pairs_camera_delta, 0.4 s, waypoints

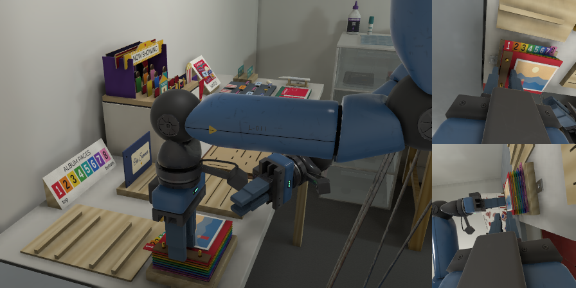R 44 109 781, -74 39 -54, 4 83 55, 13. L -55 163 688, 0 91 42, 33 -39 86, 26. Base. Camera 509, 0 -91 -42

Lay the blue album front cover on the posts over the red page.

R: position x=+4 y=-17 z=-2 rotation rx=+1.5 ry=-2.6 rz=+2.1 grip=+5 | L: position x=-1 y=-19 z=-5 rotation rx=+0.0 ry=+2.3 rz=+1.0 | base forward=+0 left=+0 turn_left=+0.0
